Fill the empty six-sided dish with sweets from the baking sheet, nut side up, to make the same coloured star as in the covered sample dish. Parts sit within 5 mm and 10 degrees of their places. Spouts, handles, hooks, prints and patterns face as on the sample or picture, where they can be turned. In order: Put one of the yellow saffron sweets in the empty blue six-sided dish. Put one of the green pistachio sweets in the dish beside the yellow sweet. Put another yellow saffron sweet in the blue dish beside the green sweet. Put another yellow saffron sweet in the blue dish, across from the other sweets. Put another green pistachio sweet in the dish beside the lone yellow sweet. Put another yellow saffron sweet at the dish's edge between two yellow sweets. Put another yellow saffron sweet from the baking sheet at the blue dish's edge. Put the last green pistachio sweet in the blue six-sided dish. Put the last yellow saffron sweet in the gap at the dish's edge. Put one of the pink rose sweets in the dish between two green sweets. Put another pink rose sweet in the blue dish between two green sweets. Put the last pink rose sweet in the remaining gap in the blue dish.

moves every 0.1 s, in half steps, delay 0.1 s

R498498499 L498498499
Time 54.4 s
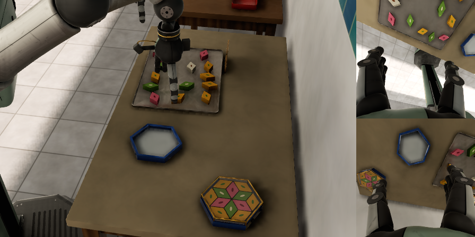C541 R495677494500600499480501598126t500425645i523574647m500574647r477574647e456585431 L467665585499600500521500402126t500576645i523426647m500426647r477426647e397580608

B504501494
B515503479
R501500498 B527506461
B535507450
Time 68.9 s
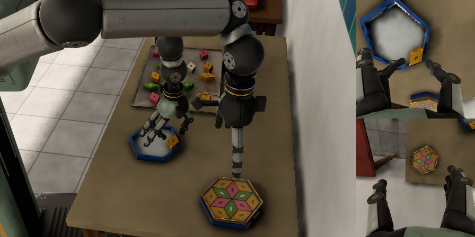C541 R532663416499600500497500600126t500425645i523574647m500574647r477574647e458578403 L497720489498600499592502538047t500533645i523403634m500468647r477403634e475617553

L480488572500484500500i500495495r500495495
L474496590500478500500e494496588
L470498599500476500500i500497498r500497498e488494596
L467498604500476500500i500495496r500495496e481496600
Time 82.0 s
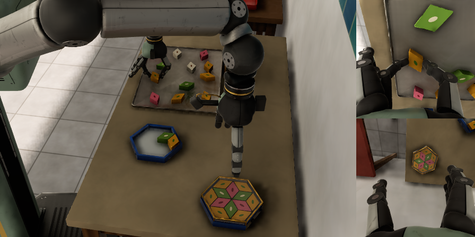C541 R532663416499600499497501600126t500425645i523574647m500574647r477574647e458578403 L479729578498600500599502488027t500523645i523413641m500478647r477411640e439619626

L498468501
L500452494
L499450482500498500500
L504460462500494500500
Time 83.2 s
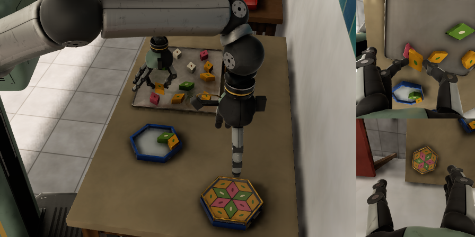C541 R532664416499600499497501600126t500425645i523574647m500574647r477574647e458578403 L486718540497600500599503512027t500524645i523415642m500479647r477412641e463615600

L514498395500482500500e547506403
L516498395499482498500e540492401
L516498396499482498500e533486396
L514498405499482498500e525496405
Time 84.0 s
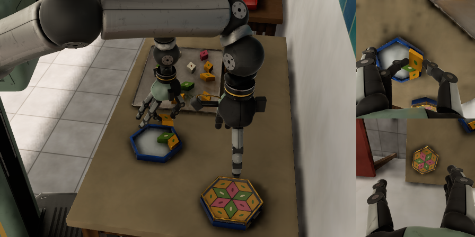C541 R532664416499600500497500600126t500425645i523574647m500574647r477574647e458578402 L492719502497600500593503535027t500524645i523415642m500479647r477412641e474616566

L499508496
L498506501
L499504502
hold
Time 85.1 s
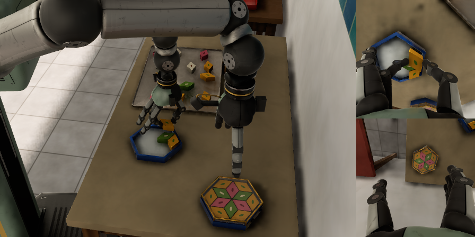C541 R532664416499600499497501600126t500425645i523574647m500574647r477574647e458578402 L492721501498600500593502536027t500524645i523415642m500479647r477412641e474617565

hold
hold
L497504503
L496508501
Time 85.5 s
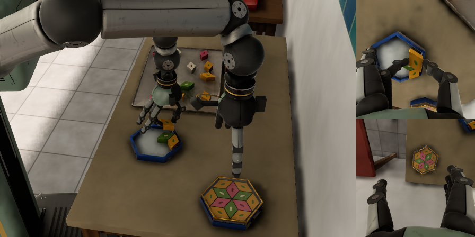C541 R532664416499600499497501600126t500425645i523574647m500574647r477574647e458578402 L492721501498600500593502536027t500524645i523415642m500479647r477412641e474617565

L496510501499498502500
L498508501
L498508501500500500500
L498508501
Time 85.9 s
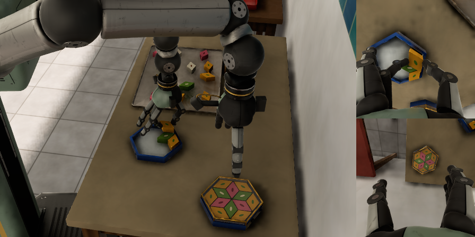C541 R532664416499600499497501600126t500425645i523574647m500574647r477574647e458578402 L492723501497600499593503537027t500524645i523415642m500479647r477412641e474619565

L498510501
L498510501
L498508501
L501508502
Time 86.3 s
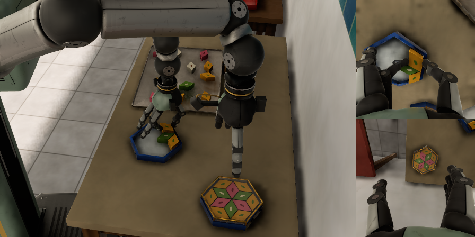C541 R532664416499600499497501600126t500425645i523574647m500574647r477574647e458578402 L492725500497600499593503537027t500524645i523415642m500479647r477412641e475620564

L502506501
hold
L501500502
hold
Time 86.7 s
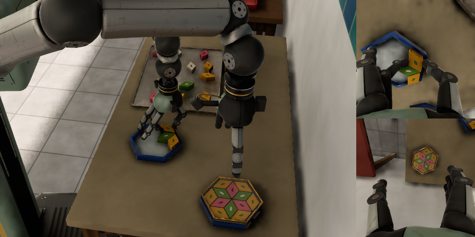C541 R532664416499600499497501600126t500425645i523574647m500574647r477574647e458578402 L493727500497600499593503537027t500523645i523415642m500478647r477412641e475621564

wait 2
L499500502t500497499m500505499r500498499
L499502502t500501500m500501500r500499500
Lm500499500
Lt500501500
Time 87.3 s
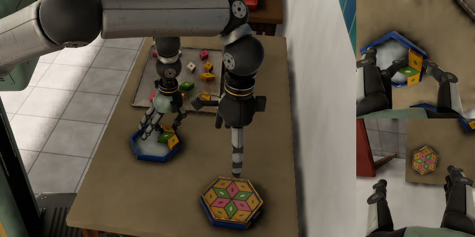C541 R532664416499600499497501600126t500425645i523574647m500574647r477574647e458578402 L493727500497600499593503537030t500524645i523415642m500477647r477412641e475621564

Lt500501500m500499500
L496494501t500502500
L496480501t500506500i500499499m500495499r500498499
L499464502t500508500i500491494m500492499r500493495
L505462511500498500500t500509500i500488492m500491500r500491493
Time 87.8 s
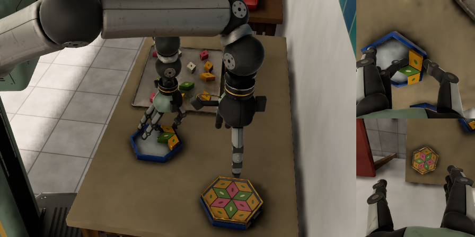C541 R532664416499600499497501600126t500425645i523574647m500574647r477574647e458578402 L493725500497600499593503537035t500527645i523414641m500474647r477412641e474619564

L512470522500494500500t500506500i500487491m500494500r500493495
L528480542500490500500i500491493r500492493
L543486563500484500500i500494495r500492494
L554492579500480500500
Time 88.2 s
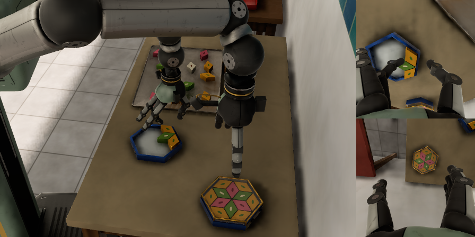C541 R532664416499600500497500600126t500425645i523574647m500574647r477574647e458578402 L498719507497600499591503542049t500534645i523400632m500467647r477403634e473616571

L558496586500478500500i500497497
L561498591500476500500i500498498
L561500591499476498500r500496497e490496534
L563500591499476498500i500497497
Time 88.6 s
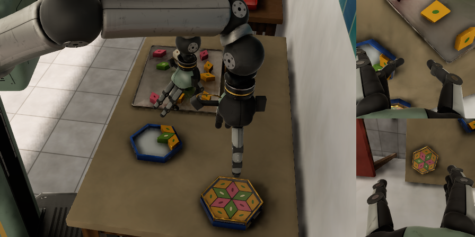C541 R532664416499600499497501600126t500425645i523574647m500574647r477574647e458578402 L511719525497600499582503557050t500534645i523399631m500467647r477400632e471616581

L560496586500478500500i500497497r500498498
L550500574500482500500
L540504560501486498500
L525510539501490498500
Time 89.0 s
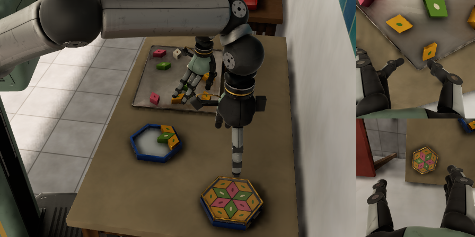C541 R532664416499600499497501600126t500425645i523574647m500574647r477574647e458578402 L523719543497600498573503569050t500534645i523399631m500467647r477398629e470617585

L514514523500494500500
L505516511500496500500
L501512502
L498508499
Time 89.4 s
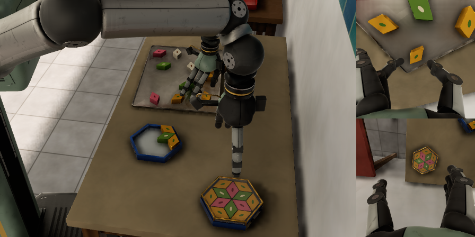C541 R532664416499600499497501600126t500425645i523574647m500574647r477574647e458578402 L526722547498600498569503572050t500534645i523400631m500467647r477398629e470619584

L496504501
hold
hold
hold
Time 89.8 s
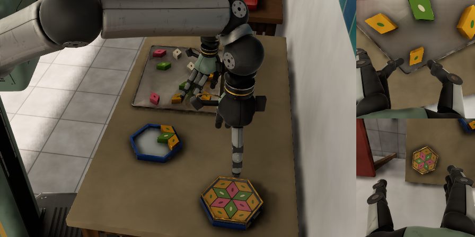C541 R532664416499600499497501600126t500425645i523574647m500574647r477574647e458578402 L526723547498600499569502572050t500534645i523400631m500467647r477398629e470620584

hold
hold
L498498499
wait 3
L498514501500504500500t500496500i500498498m500504500
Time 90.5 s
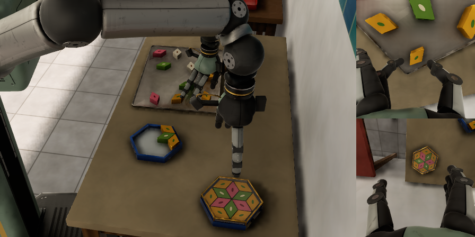C541 R532664416499600499497501600126t500425645i523574647m500574647r477574647e458578402 L526723547498600499569502572050t500534645i523400631m500467647r477398629e470620584

L498526501500508500500t500493500m500507500
L498528501t500489500m500510500
L498518501t500488500m500512500
L498510501
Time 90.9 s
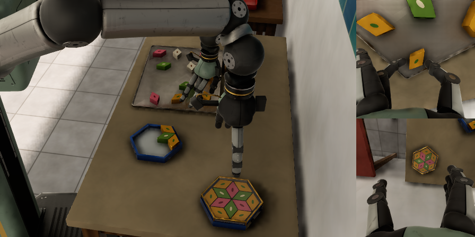C541 R532664416499600499497501600126t500425645i523574647m500574647r477574647e458578402 L526729547498600499572503569032t500526645i523400632m500476647r477398629e471623583

L496504501t500496499i500498498m500506498r500502502
Lt500496498i500501501m500508497r500506505
L496502501500502500500i500504503
Lt500494498i500504503m500509498r500506505
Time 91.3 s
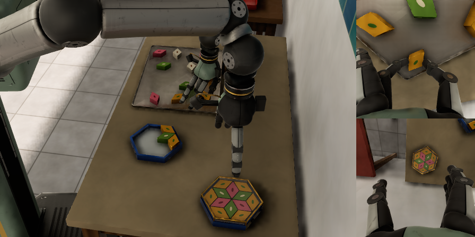C541 R532663416499600499497501600126t500425645i523574647m500574647r477574647e458578402 L526729547498600499572502569028t500524645i523402633m500478646r477402633e471623582

Li500504503m500508498r500506505
Li500505504r500506505
Li500506504r500504503
L498496501i500504503r500501501
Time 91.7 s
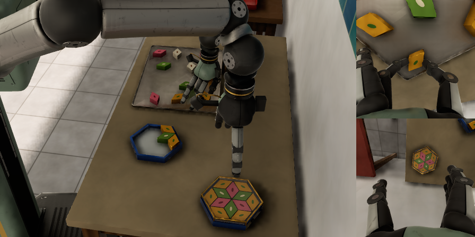C541 R532664416499600499497501600126t500425645i523574647m500574647r477574647e458578403 L526729547498600499573502569027t500523645i523408638m500478646r477408638e471623582

L498476501i500501500
L496456499i500501501
L490446492499496498500
L483454482500494500500
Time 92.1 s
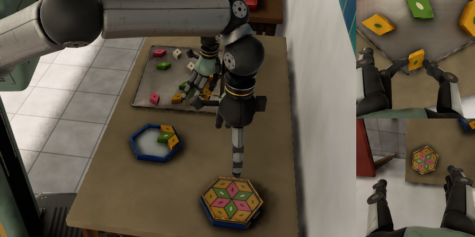C541 R532664416499600499497501600126t500425645i523574647m500574647r477574647e458578402 L526722546498600499572502570028t500523645i523409639m500478646r477408638e470619585

L470466464500490500500i500499499
L457482447500486500500
L445492432500482500500e505500486
L441498425500478500500e508504475
